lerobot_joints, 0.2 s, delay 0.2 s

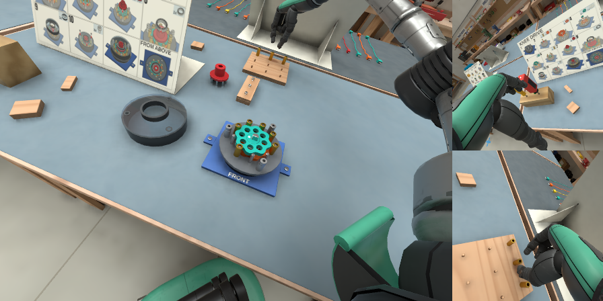R joints 123 57 -89 52 93 -66 -6, 714 -486 878, -1 1 -100, 100 1 -1, 12, tips 15 28 125, 16 65 126, 6 44 74, -10 40 66, -21 39 60. L joints 136 64 -62 101 95 -92 21, 530 256 1113, 17 -6 -98, -92 34 -18, 96, tips 15 12 123, 21 -106 124, 4 -106 125, -13 -107 122, -28 -104 102. Torso joints 80. Base. Head -26 35. Camera 234 -39 1085, 47 -36 -80, -41 -90 16
{"right_j1.pos": 122.9, "right_j2.pos": 57.0, "right_j3.pos": -88.9, "right_j4.pos": 52.4, "right_j5.pos": 92.6, "right_j6.pos": -66.0, "right_j7.pos": -5.7, "right_grip.pos": 12, "right_thumb_x.pos": 15.2, "right_thumb_y.pos": 27.8, "right_thumb_z.pos": 124.5, "right_index_x.pos": 15.5, "right_index_y.pos": 65.5, "right_index_z.pos": 125.6, "right_middle_x.pos": 6.2, "right_middle_y.pos": 43.7, "right_middle_z.pos": 74.0, "right_ring_x.pos": -9.6, "right_ring_y.pos": 40.3, "right_ring_z.pos": 65.6, "right_little_x.pos": -21.3, "right_little_y.pos": 38.8, "right_little_z.pos": 59.6, "left_j1.pos": 136.2, "left_j2.pos": 64.2, "left_j3.pos": -62.2, "left_j4.pos": 101.0, "left_j5.pos": 94.7, "left_j6.pos": -92.0, "left_j7.pos": 21.1, "left_grip.pos": 100, "left_thumb_x.pos": 15.1, "left_thumb_y.pos": 12.0, "left_thumb_z.pos": 123.1, "left_index_x.pos": 21.1, "left_index_y.pos": -105.7, "left_index_z.pos": 124.2, "left_middle_x.pos": 4.0, "left_middle_y.pos": -106.2, "left_middle_z.pos": 125.3, "left_ring_x.pos": -12.5, "left_ring_y.pos": -106.9, "left_ring_z.pos": 121.6, "left_little_x.pos": -28.1, "left_little_y.pos": -104.4, "left_little_z.pos": 102.2, "t1.pos": 80.1, "forward.pos": 0.0, "left.pos": 0.0, "turn_left.pos": 0.0, "pan.pos": -26.1, "tilt.pos": 35.0}

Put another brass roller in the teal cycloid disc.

{"right_j1.pos": 121.9, "right_j2.pos": 56.2, "right_j3.pos": -89.6, "right_j4.pos": 51.6, "right_j5.pos": 90.4, "right_j6.pos": -63.7, "right_j7.pos": -2.3, "right_grip.pos": 12, "right_thumb_x.pos": 15.3, "right_thumb_y.pos": 27.8, "right_thumb_z.pos": 124.5, "right_index_x.pos": 15.4, "right_index_y.pos": 65.3, "right_index_z.pos": 125.5, "right_middle_x.pos": 6.1, "right_middle_y.pos": 43.9, "right_middle_z.pos": 74.1, "right_ring_x.pos": -9.6, "right_ring_y.pos": 40.2, "right_ring_z.pos": 65.3, "right_little_x.pos": -21.1, "right_little_y.pos": 38.8, "right_little_z.pos": 59.6, "left_j1.pos": 136.3, "left_j2.pos": 64.1, "left_j3.pos": -62.1, "left_j4.pos": 100.8, "left_j5.pos": 94.8, "left_j6.pos": -92.1, "left_j7.pos": 21.0, "left_grip.pos": 100, "left_thumb_x.pos": 15.0, "left_thumb_y.pos": 12.0, "left_thumb_z.pos": 123.1, "left_index_x.pos": 21.1, "left_index_y.pos": -105.7, "left_index_z.pos": 124.2, "left_middle_x.pos": 3.9, "left_middle_y.pos": -106.2, "left_middle_z.pos": 125.3, "left_ring_x.pos": -12.6, "left_ring_y.pos": -106.9, "left_ring_z.pos": 121.5, "left_little_x.pos": -28.1, "left_little_y.pos": -104.4, "left_little_z.pos": 102.2, "t1.pos": 79.8, "forward.pos": 0.1, "left.pos": 0.1, "turn_left.pos": 0.0, "pan.pos": -26.1, "tilt.pos": 35.0}
